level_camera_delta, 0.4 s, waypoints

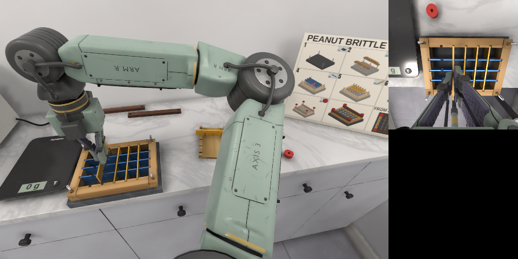R -238 356 294, 1 100 0, 98 -1 19, 2. Base. Head 9 43. Camera 450, 0 68 73, 100 0 0

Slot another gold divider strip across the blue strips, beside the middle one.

R501505500500500501498 B500500500
